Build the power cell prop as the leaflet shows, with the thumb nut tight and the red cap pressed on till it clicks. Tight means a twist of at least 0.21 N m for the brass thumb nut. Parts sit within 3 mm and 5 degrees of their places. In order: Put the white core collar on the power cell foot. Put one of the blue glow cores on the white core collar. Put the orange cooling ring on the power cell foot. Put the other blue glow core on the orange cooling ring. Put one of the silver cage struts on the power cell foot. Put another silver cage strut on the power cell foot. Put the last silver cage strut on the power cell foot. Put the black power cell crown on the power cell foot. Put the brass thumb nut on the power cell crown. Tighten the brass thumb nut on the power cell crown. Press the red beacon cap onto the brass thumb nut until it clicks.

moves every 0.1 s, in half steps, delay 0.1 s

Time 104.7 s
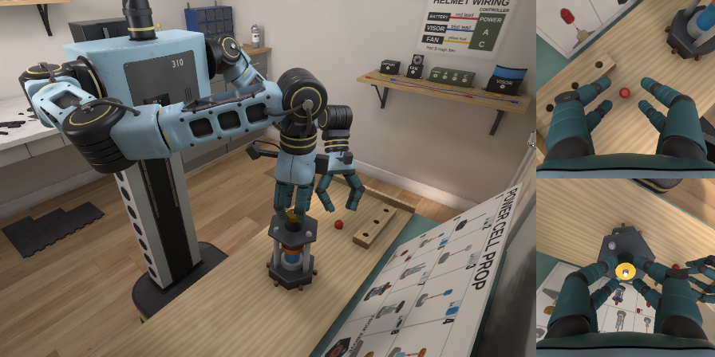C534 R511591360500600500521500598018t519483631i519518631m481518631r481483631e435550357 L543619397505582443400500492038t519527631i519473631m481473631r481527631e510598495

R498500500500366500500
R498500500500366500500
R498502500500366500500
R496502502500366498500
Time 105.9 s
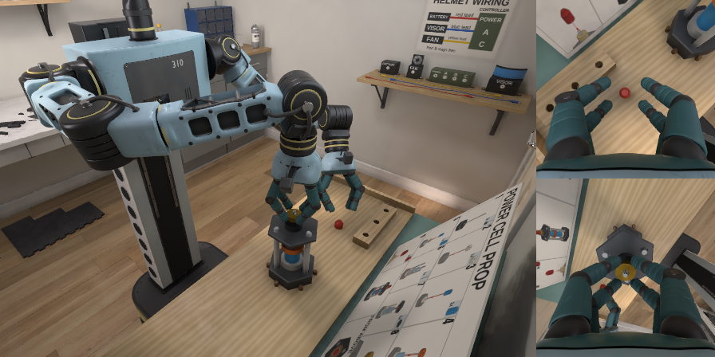C534 R511592360500600500404500527010t519488631i519514631m481514631r481487631e435548356 L543619397505582443400500492038t519527631i519473631m481473631r481527631e510598495

Rt500506500i500495500m500495500r500506500
Rt500506500i500495500m500495500r500501500
Rt500505499i500499500m500495500r500500499
Rm500494500
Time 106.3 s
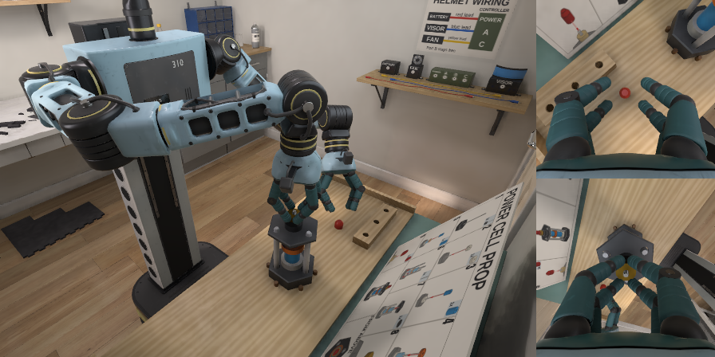C534 R511592360500600500404500527002t519492632i519510632m481510632r481490632e435548356 L543619397505582443400500492038t519527631i519473631m481473631r481527631e510598495

R496500502t500505498i500495498m500495498r500506498
Rt500509496i500489495m500490495r500513495
Rt499510495i500487494m500488493r500515494
Rt499510495i500488494m500488494
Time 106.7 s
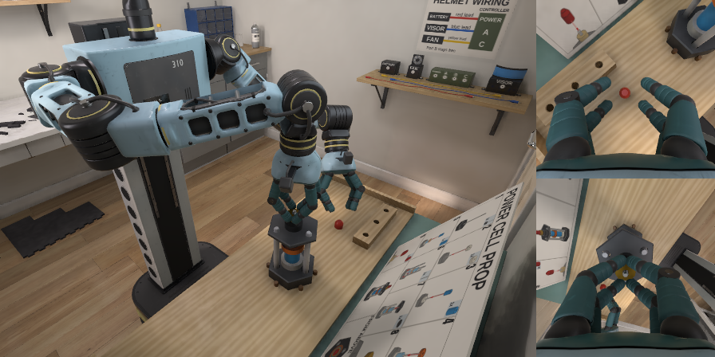C534 R511592360500600500404500527000t519495631i519508630m481507631r481493631e435548356 L543619397505582443400500492038t519527631i519473631m481473631r481527631e510598495

R496500502500508500500t499508496i500489495m500490495
R496502502500546500500t499509496i500488495m500489495r500512495
R496502500500592500500i500487494m500488494r500513494
R496502500500624500500t499510495i500486493m500487493r500514493
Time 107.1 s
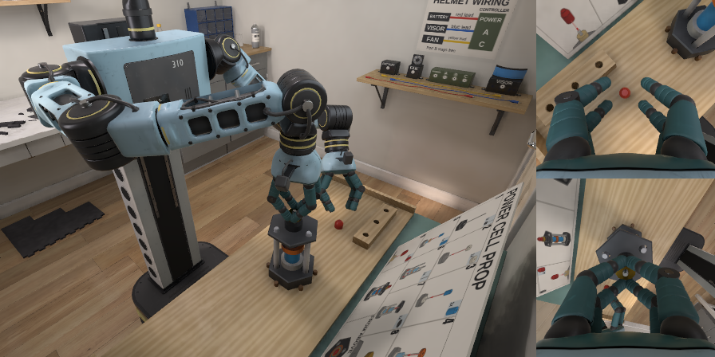C534 R511592360500600500409500541000t519496631i519507630m481506630r481494630e435548356 L543619397505582443400500492038t519527631i519473631m481473631r481527631e510598495

R496502502500636500500r500514493e504504502
R496502502500640500500i500486493
R496502502500640500500
R496504500500640500500
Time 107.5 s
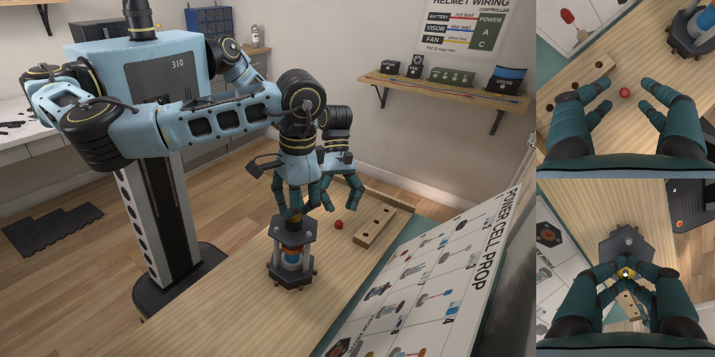C534 R511592360500600500466500594000t519496630i519507630m481506630r481495630e435549356 L543619397505582443400500492038t519527631i519473631m481473631r481527631e510598494

R496504502502640500500e504504502
R496502502502640500500t500510495
R496502500502640500500
R496504500500640500500
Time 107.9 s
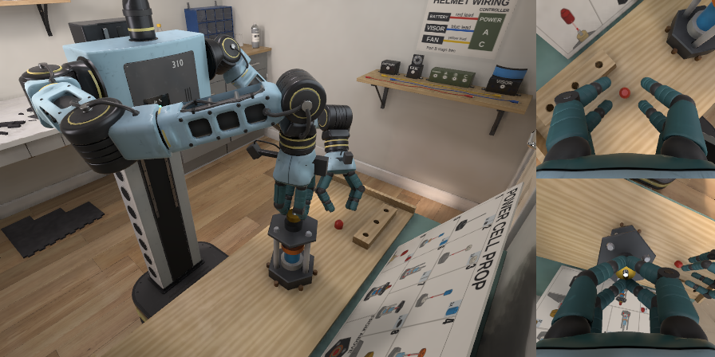C534 R511592360500600500547500588000t519496630i519507630m481506630r481495630e435550356 L543619397505582443400500492038t519527631i519473631m481473631r481527631e510598494

R496504502500640500500
R496504502500640500500e502504502
R496502502502640500500
R496502500502640500500
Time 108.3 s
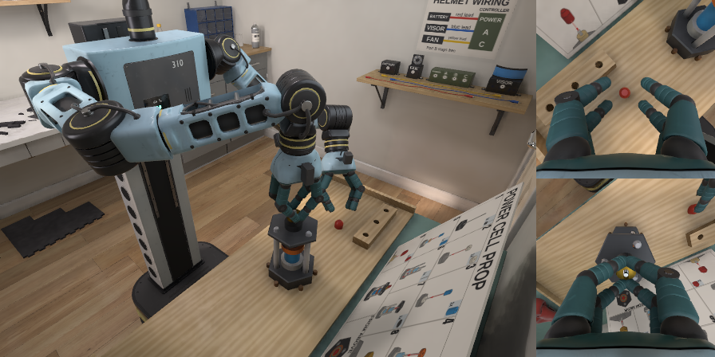C534 R511592360500600500597500524000t519496630i519507630m481506630r481495630e435551357 L543619397505582443400500492038t519527631i519473631m481473631r481527631e510598494

R496504500500640500500
R498504500500640500500
R498504500500640500500
R496504500500640500500e506508504
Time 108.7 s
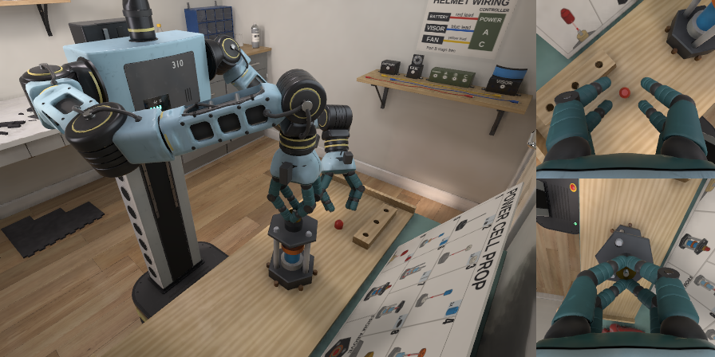C534 R511592360500600500583500444000t519496630i519507630m481506630r481495630e435552357 L543619397505582443400500492038t519527631i519473631m481473631r481527631e510598494

R496504500500640500500
R496504500500642500500
R496504500500642500500e500506502
R496504500500640500500
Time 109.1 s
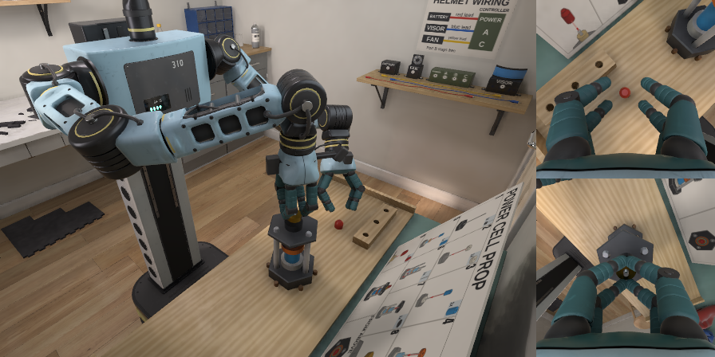C534 R511592360500600500514500401000t519496630i519507630m481506630r481495630e436554358 L543619397505582443400500492038t519527631i519473631m481473631r481527631e510598494

R496504500500640500500
R496504500500640500500
R496502500500632500500
R496500500500594500500t499504497i500492496m500492496r500507496
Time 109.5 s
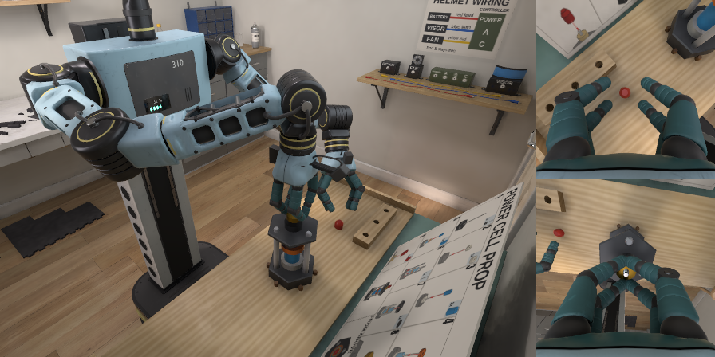C534 R511592360500600500436500423000t519496630i519507630m481506630r481495630e436555358 L543619397505582443400500492038t519527631i519473631m481473631r481527631e510598494

R496496500t499494500i500502500m500503500r500496500
Rt499488501i500510501m500510501r500488501
R496496502500504500500t500489501i500511501m500511501r500488501
Ri500509501
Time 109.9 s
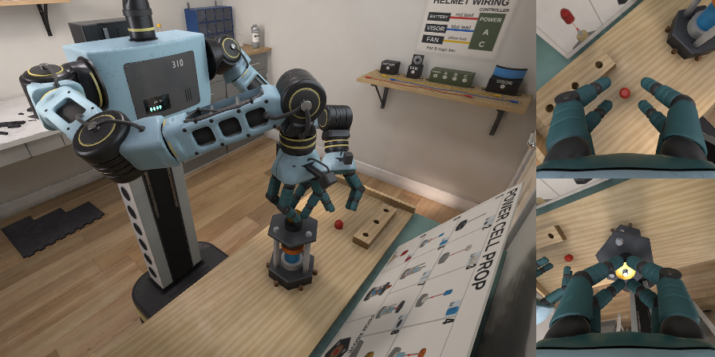C534 R511591360500600500416500446007t518488631i519511630m481511630r481489630e436556358 L543619397505582443400500492038t519527631i519473631m481473631r481527631e510598494

hold
hold
R496498500500454500500e502486498
R496498500500408500500
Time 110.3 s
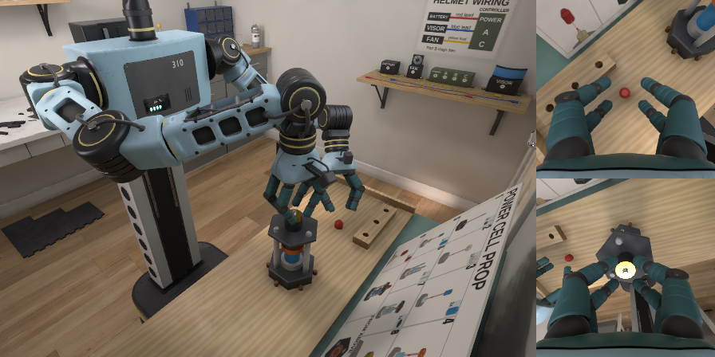C534 R511591360500600500416500446018t519483631i519517631m481518631r481482631e436556358 L543619397505582443400500492038t519527631i519473631m481473631r481527631e510598494

R498498500500372500500
R498498500500364500500
R498500502500362500500
R496500502500362498500
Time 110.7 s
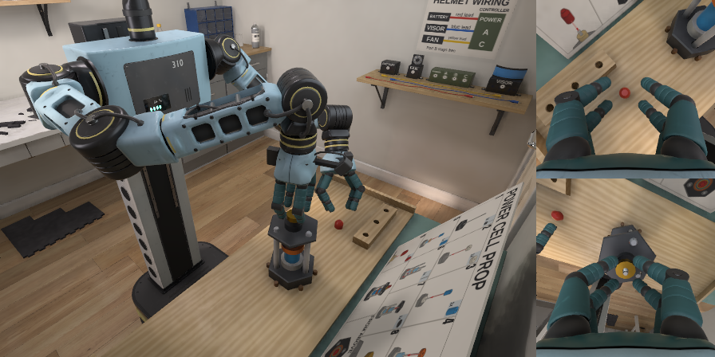C534 R511591360499600500473500404018t519483631i519518631m481518631r481482631e436554358 L543619397505582443400500492038t519527631i519473631m481473631r481527631e510598494

R496498500500360498500
R496498500500360500500e498486498
R498498500500362500500
R498498500500362500500
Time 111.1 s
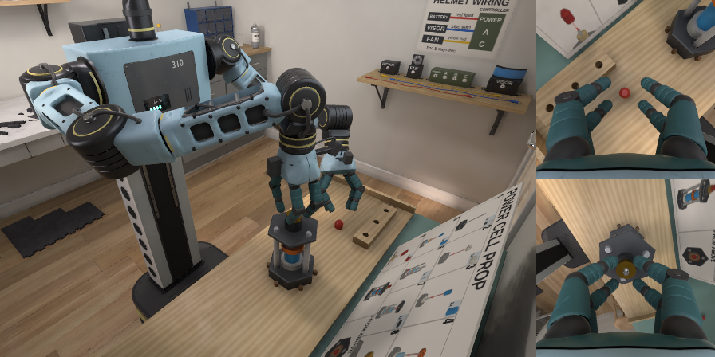C534 R511591360500600500554500416018t519483631i519518631m481518631r481482631e435553357 L543619397505582443400500492038t519527631i519473631m481473631r481527631e510598494

R498500500500362500500
R496498500500362500500
R496498502500362500500
R496498502500362500500
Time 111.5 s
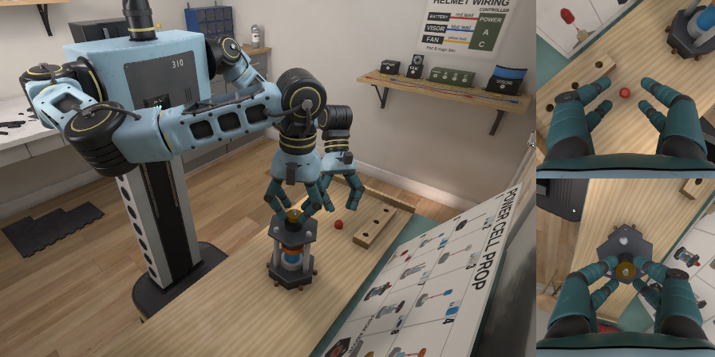C534 R511591360500600500599500484018t519483631i519518631m481518631r481482631e435551357 L543619397505582443400500492038t519527631i519473631m481473631r481527631e510598494

R498500502500362500500e502486500
R498500500500362500500
R498498500500362500500
R496498500500360500500
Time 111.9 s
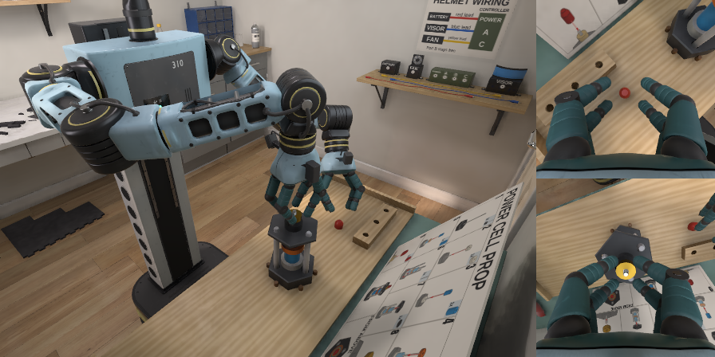C534 R511591360500600500578500562018t519483631i519518631m481518631r481482631e435550357 L543619397505582443400500492038t519527631i519473631m481473631r481527631e510598494

R498498502500360500500
R498500502500362500500
R498500502500362500500
R496502502500362500500e502492500
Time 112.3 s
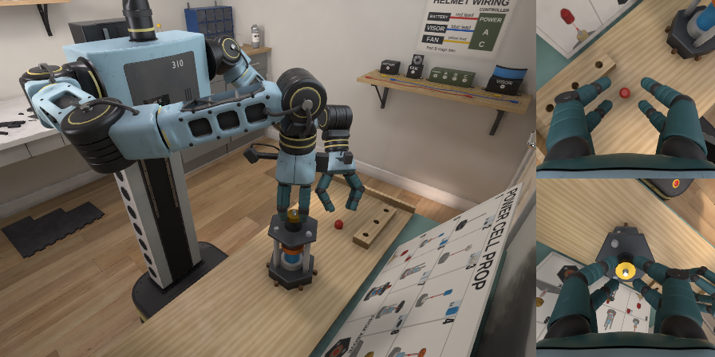C534 R511591360500600500506500600018t519483631i519518631m481518631r481482631e435550357 L543619397505582443400500492038t519527631i519473631m481473631r481527631e510598494

R496502500500362500500
R496502500500362500500
R496502500500362500500
R498504502500368498500
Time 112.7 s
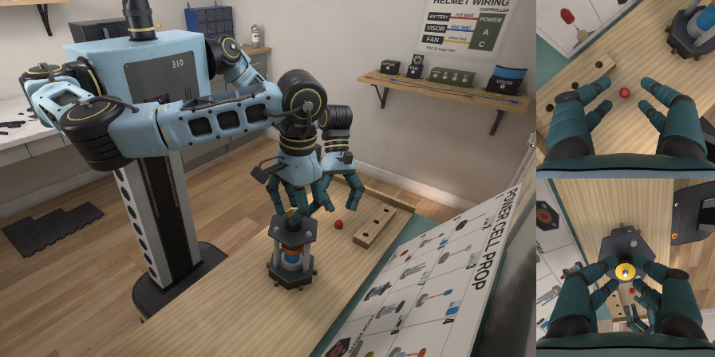C534 R511592360499600500430499571018t519483631i519518631m481518631r481482631e435549356 L543619397505582443400500492038t519527631i519473631m481473631r481527631e510598494

R498502502500408498500
R498500502500452498500
hold
Rt500505500i500495500m500495500r500505500
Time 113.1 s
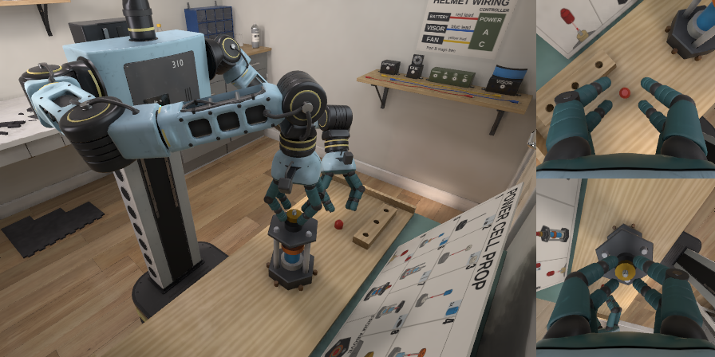C534 R511592360500600501404500528018t519483631i519518631m481518631r481482631e435549356 L543619397505582443400500492038t519527631i519473631m481473631r481527631e510598494

R496500500
Rt500505500
Rt500505500i500495500m500495500r500505500
Rt500505500i500495500m500495500r500505500
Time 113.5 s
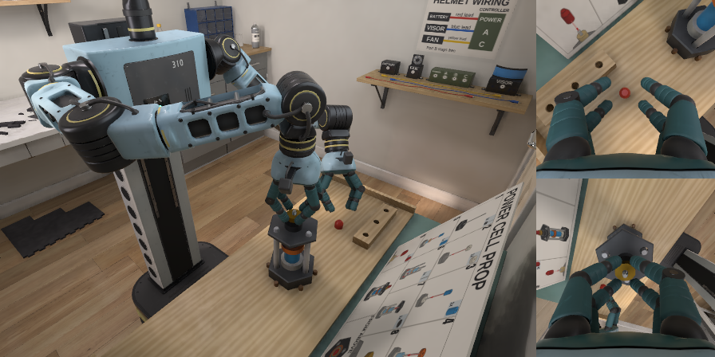C534 R511592360500600501404500527009t519488631i519513631m481513631r481487631e435549356 L543619397505582443400500492038t519527631i519473631m481473631r481527631e510598494

Rt500505500i500495500m500495500
Rt500499500i500495500m500495500r500505500
Ri500495500m500495500r500506500
Ri500495500m500494500
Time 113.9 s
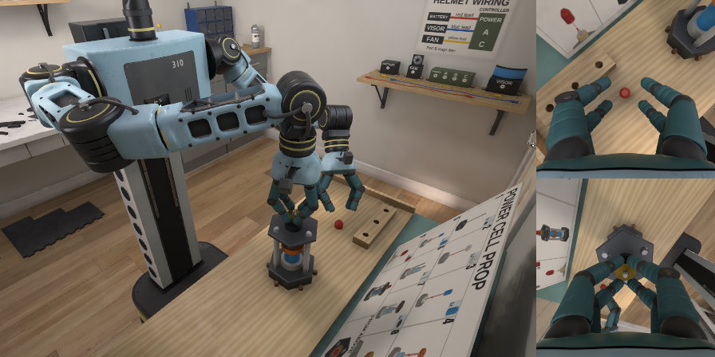C534 R511592360500600501404500527003t519490632i519509632m481510632r481490632e435549356 L543619397505582443400500492038t519527631i519473631m481473631r481527631e510598494

Rt500505499i500495498m500495498r500505498
Rt500510496i500489494m500490494r500511494
Rt500514495i500483491m500484491r500518491
R498500500498508500500t499512495m500484492r500517491
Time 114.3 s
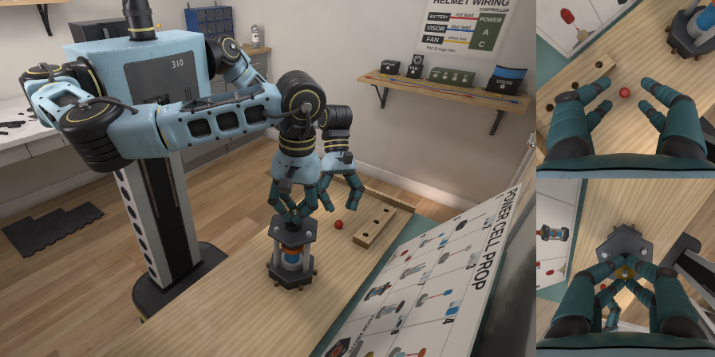C534 R511592360500600501404500528000t519493631i519506631m481506630r481492631e435549356 L543619397505582443400500492038t519527631i519473631m481473631r481527631e510598494

R498502500500546500500i500485492
R498502502500590502500e504498504
R498504500500624500500
R498504500500636500500
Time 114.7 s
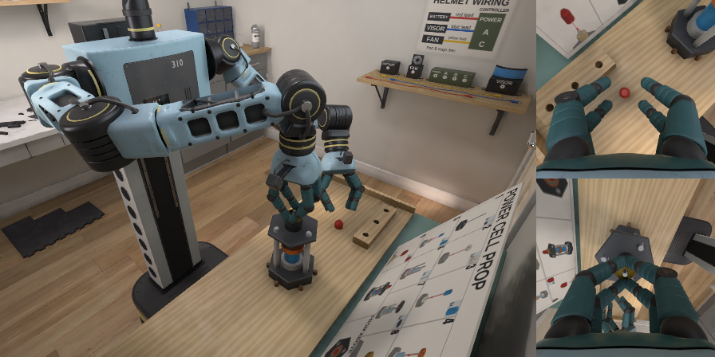C534 R511592360500600500418500557000t519495630i519506630m481505630r481494630e435549356 L543619397505582443400500492038t519527631i519473631m481473631r481527631e510598494

R496504500500640500500
R496504500500640500500
R496504500500640502500e506502504
R496504500500640500500
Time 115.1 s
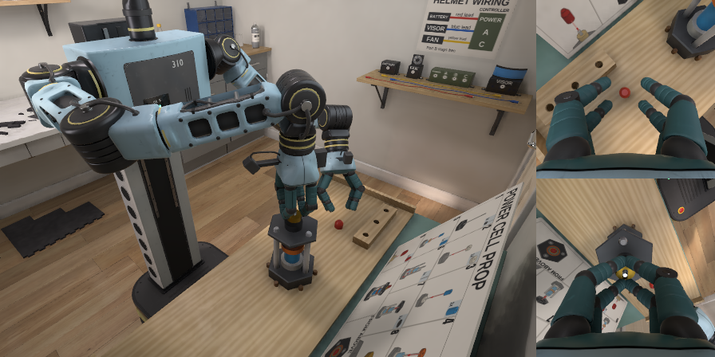C534 R511592360500600500486500599000t519495630i519506630m481505630r481494630e435550356 L543619397505582443400500492038t519527631i519473631m481473631r481527631e510598494

R496504500500640500500
R496504500500640500500
R496504500502640500500
R496504500502640500500e502504502
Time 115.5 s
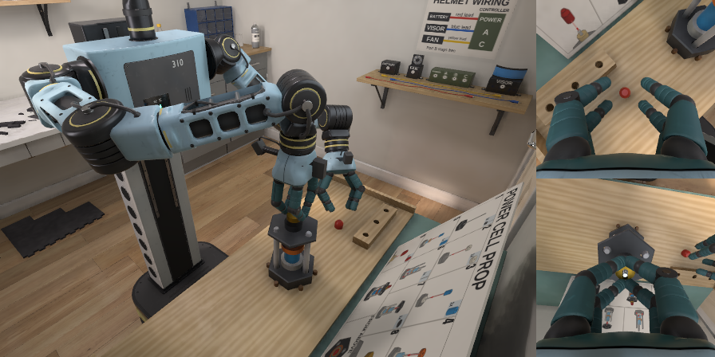C534 R511592360500600500564500577000t519495630i519506630m481505630r481494630e435550357 L543619397505582443400500492038t519527631i519473631m481473631r481527631e510598494

R496504500500640500500
R496504500500640500500
R496504500500640500500
R496504500502640500500
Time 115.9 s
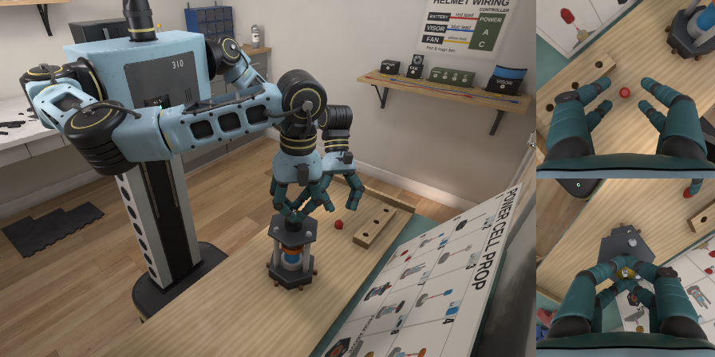C534 R511592360500600500600500504000t519495630i519506630m481505630r481494630e435551357 L543619397505582443400500492038t519527631i519473631m481473631r481527631e510598494

R496504500502640500500e500504502
R496504500500640500500
R494504501500640500500
R496504502500640500500
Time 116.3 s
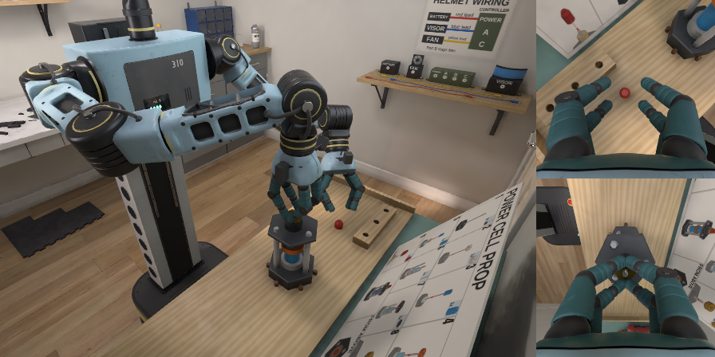C534 R511592360500600500570500428000t519495630i519506630m481505630r481494630e435552357 L543619397505582443400500492038t519527631i519473631m481473631r481527631e510598494

R496504502500640500500
R496504502500640500500
R496504502500640500500e502506502
R496504502500640500500
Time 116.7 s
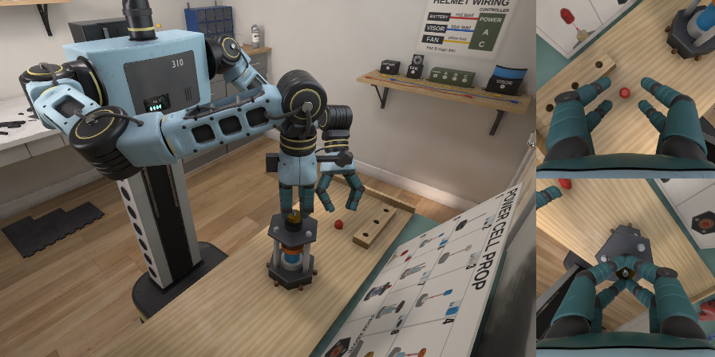C534 R511592360500600500493500400000t519495630i519506630m481505630r481494630e436554358 L543619397505582443400500492038t519527631i519473631m481473631r481527631e510598494

R496504502500640500500
R496504502500634500500t500509496m500486493r500514493
R496500502500594500500t500504497i500492495m500492495r500508495
R496496502500550500500t500495500i500503499m500503499r500497499
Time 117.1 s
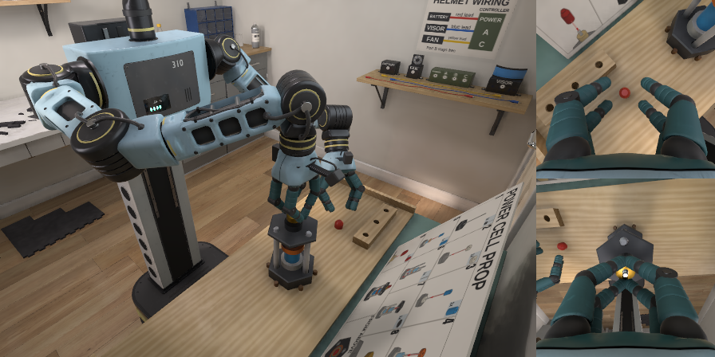C534 R511592360500600500423500436000t519495630i519505630m481505630r481494630e436555358 L543619397505582443400500492038t519527631i519473631m481473631r481527631e510598494

Rt500489501i500511501m500511501r500489501
Rt500489501i500512501m500512501r500489501
R498496500i500509501
hold
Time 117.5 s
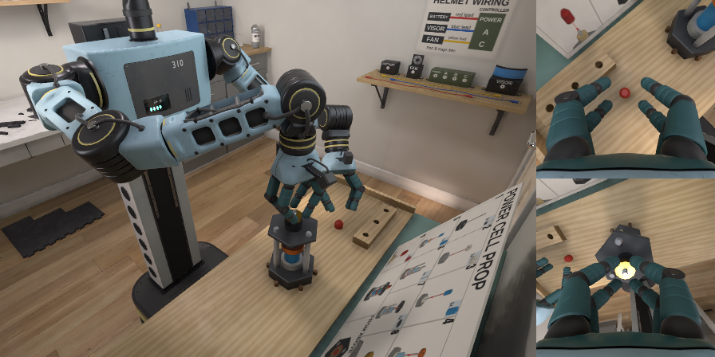C534 R510592360500600500415500447014t519484631i519515631m481515631r481485631e436556358 L543619397505582443400500492038t519527631i519473631m481473631r481527631e510598494

hold
R496500502500454500500
R496500502500406500500
R496500500500372500500
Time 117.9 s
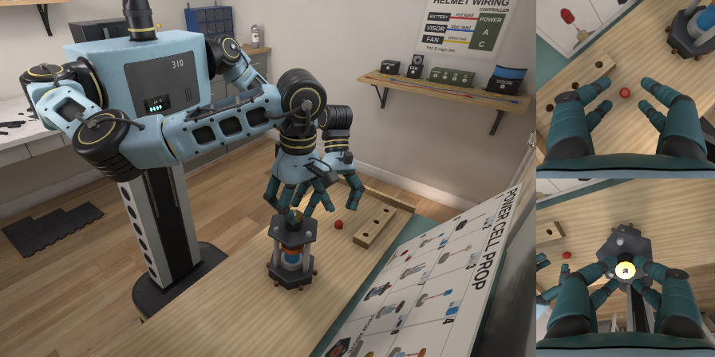C534 R511592360500600500423500436019t519482631i519517631m481518631r481482631e436555358 L543619397505582443400500492038t519527631i519473631m481473631r481527631e510598494

R498498500500364500500e500488500
R498498500500362500500
R498498500500362500500
R496500502500362500500
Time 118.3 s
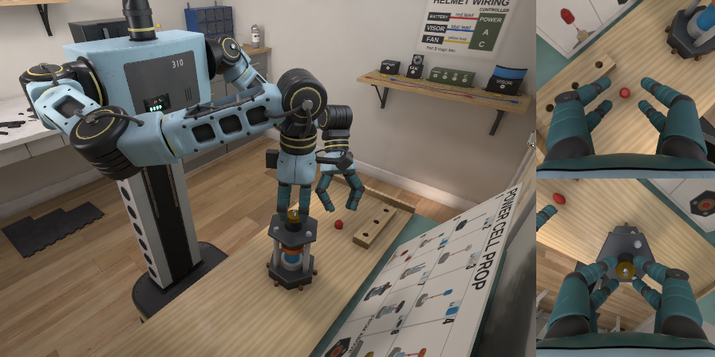C534 R511591360500600500494500400019t519482631i519517631m481518631r481482631e436554358 L543619397505582443400500492038t519527631i519473631m481473631r481527631e510598494

R496498502500362498500e498490496
R496498502502362500500
R496498500502360500500
R498500500500362500500
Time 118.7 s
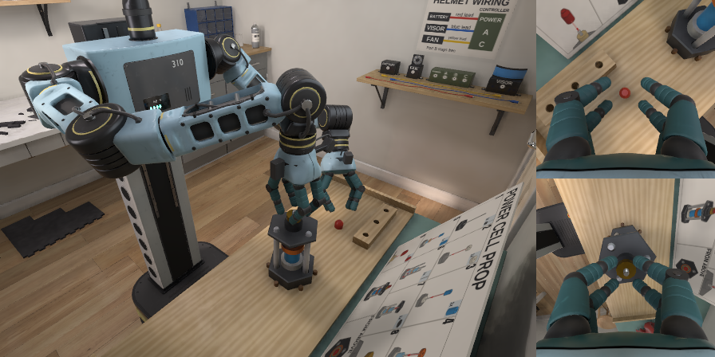C534 R511591360500600500570500429019t519482631i519517631m481518631r481482631e435552357 L543619397505582443400500492038t519527631i519473631m481473631r481527631e510598495

R498500500500362500500
R498500500500362500500e500488500
R496498500500362500500
R496498500500362500500
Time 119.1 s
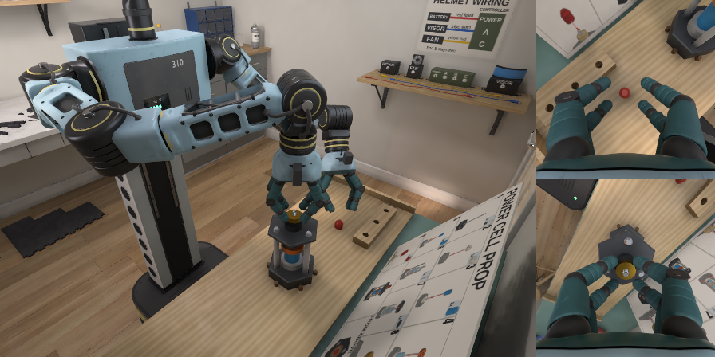C534 R511592360500600500600500504019t519482631i519517631m481518631r481482631e435551357 L543619397505582443400500492038t519527631i519473631m481473631r481527631e510598495

R496498502500360500500
R498500502500360500500
R498498502500362500500
R498498502500362500500e504490502
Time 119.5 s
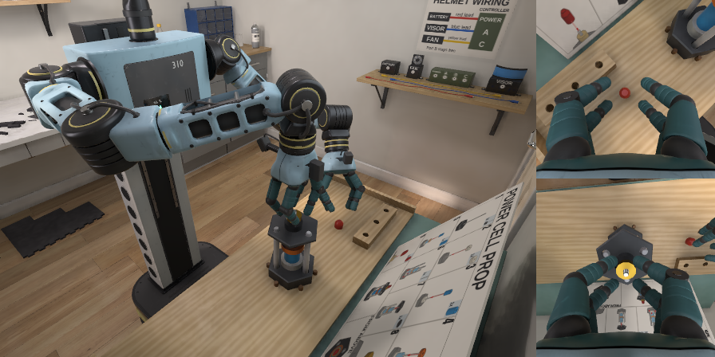C534 R511592360500600500563500577019t519482631i519517631m481518631r481482631e435550357 L543619397505582443400500492038t519527631i519473631m481473631r481527631e510598494

R496498502500362500500
R496500500500362500500
R498502500500362500500
R498504500500362500500
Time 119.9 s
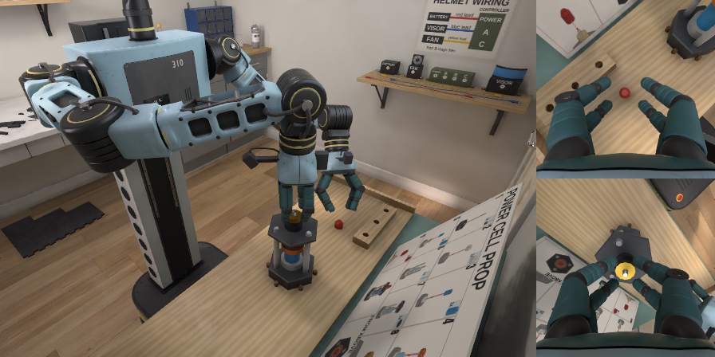C534 R510592360500600500485500599019t519482631i519517631m481518631r481482631e435549356 L543619397505582443400500492038t519527631i519473631m481473631r481527631e510598495

R498504502500360500500
R496504502500360500500e500494500
R496502502500368498500
R496500500500408498500
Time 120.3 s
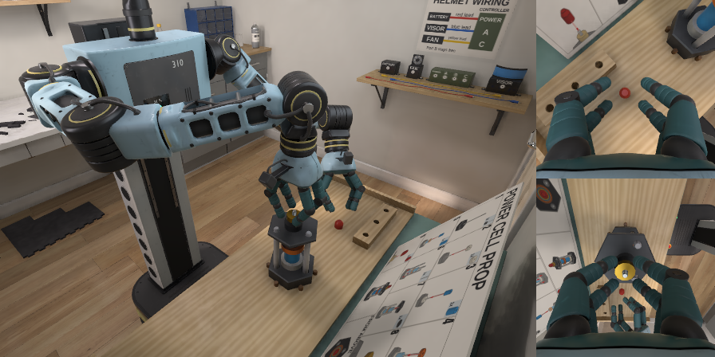C534 R511593360499600500416499555019t519482631i519517631m481518631r481482631e435549357 L543619397505582443400500492038t519527631i519473631m481473631r481527631e510598495

hold
R498500500500486500500
Rt500504500i500495500m500496500r500505500
hold
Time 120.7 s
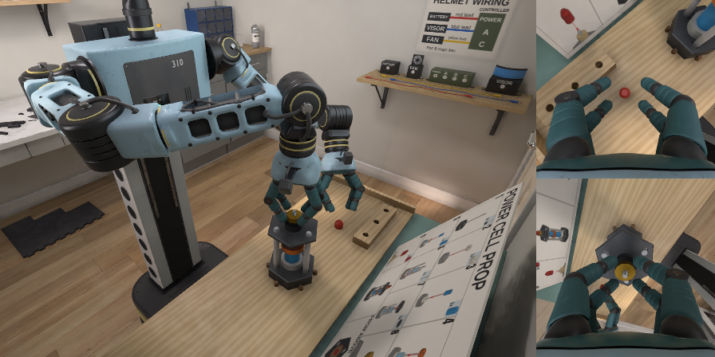C534 R511593360500600500404500527019t519482631i519517631m481518631r481482631e435549356 L543619397505582443400500492038t519527631i519473631m481473631r481527631e510598495

Rt500504500
Rt500504500i500495500m500496500r500505500
Rt500504500i500495500m500496500r500505500
Rt500504500
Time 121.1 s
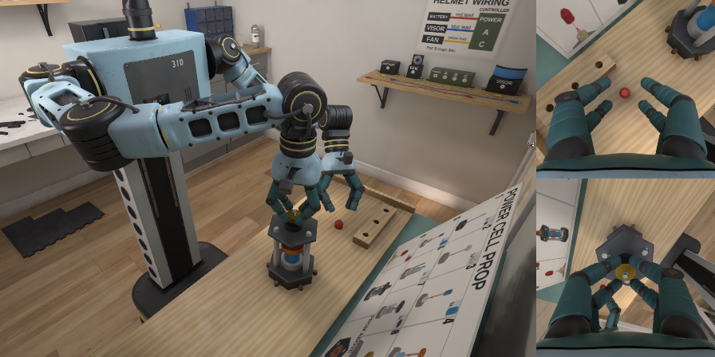C534 R511593360500600500404500527007t519488631i519511631m481513631r481488631e435549356 L543619397505582443400500492038t519527631i519473631m481473631r481527631e510598495

Rt500504500i500495500m500496500r500505500
Rt500505500i500495500m500496500r500505500
Rt500505500i500494499m500496500r500506499
Rt500505500i500495499m500495500r500506499
Rm500495500
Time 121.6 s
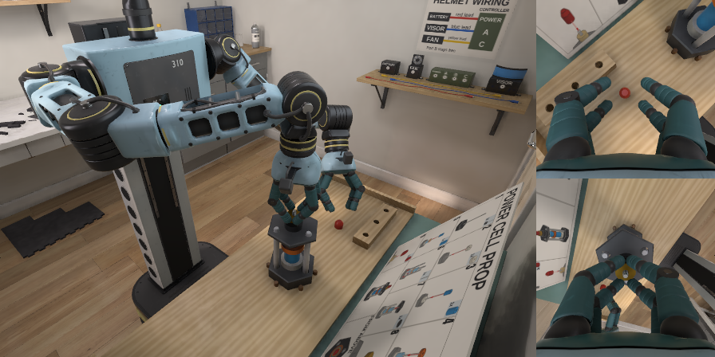C534 R511592360500600500404500528000t519492632i519508632m481510631r481491632e435549356 L543619397505582443400500492038t519527631i519473631m481473631r481527631e510598495

Rt499503498i500494497m500496498r500506497
Rt499509496i500487494m500489495r500513494
Rt499512494i500481491m500483492r500519491
R496502502500508500500t500513494i500481491m500483492r500519491
R496502502500546500500
R496504502500590500500
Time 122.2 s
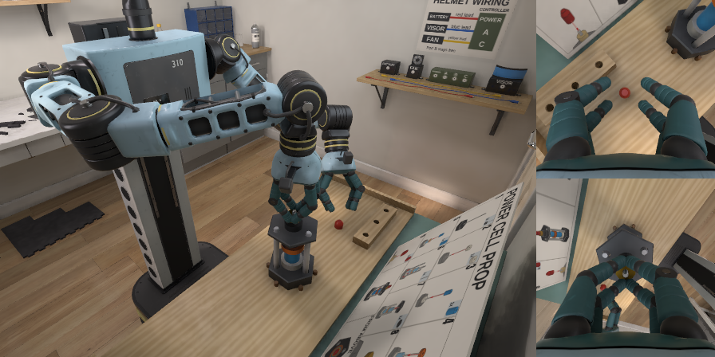C534 R511592360500600500404500529000t519495631i519506631m481506630r481495631e435548356 L543619397505582443400500492038t519527631i519473631m481473631r481527631e510598495

R496504500500622500500
R496504500500636500500e502502502 Le502500496
R498504500500640500500
R496504500500640500500
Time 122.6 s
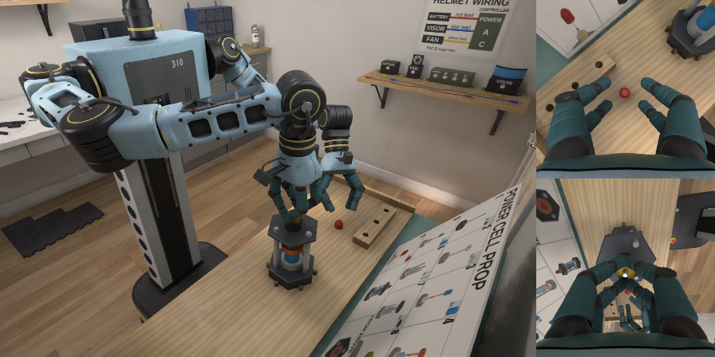C534 R511592360500600500438500579000t519495631i519505631m481506630r481495631e435549356 L543619397505582443400500492038t519527631i519473631m481473631r481527631e510598494

R496504500500640500500
R496504500500640502500
R496504500502640502500e504504504
R496504500500640500500
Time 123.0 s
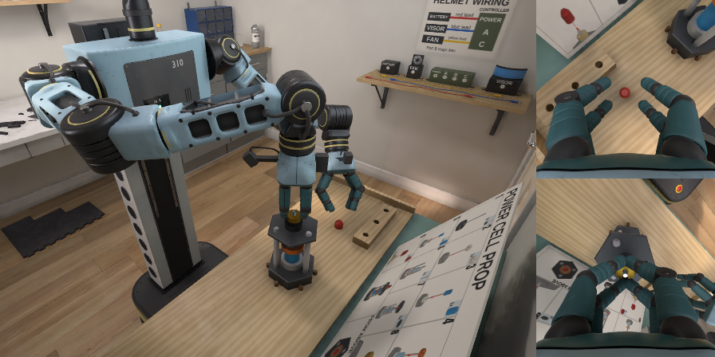C534 R511592360500600500517500599000t519495631i519506631m481506631r481495631e435550357 L543619397505582443400500492038t519527631i519473631m481473631r481527631e510598495

R496504500500640500500
R496504500500640500500
R496504500500640500500
R496504500500640500500e500504502
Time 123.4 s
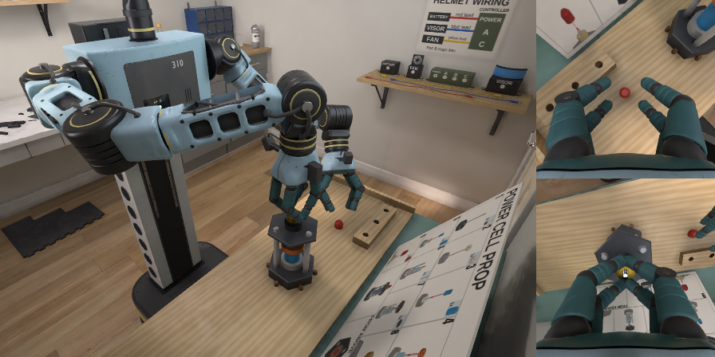C534 R511592360500600500585500553000t519495631i519506631m481506631r481495631e435551357 L543619397505582443400500492038t519527631i519473631m481473631r481527631e510598494

R496504500500642500500
R496504500500642500500
R496504500502640500500
R496504500500640500500
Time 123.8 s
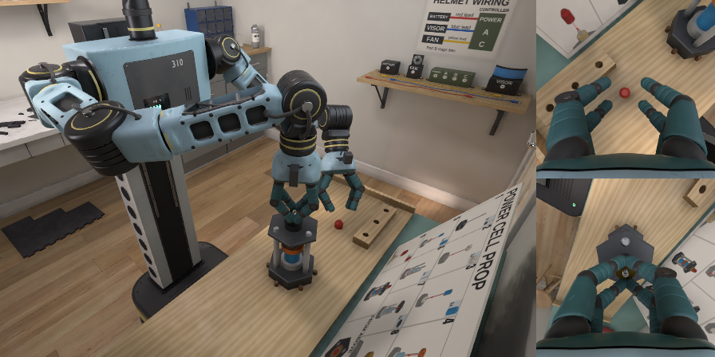C534 R511592360500600500596500472000t519495631i519506631m481506631r481495631e435551357 L543619397505582443400500492038t519527631i519473631m481473631r481527631e510598495

R496504500500640500500
R496504502500640500500e502506502
R496504500500640500500
R496504500500640500500
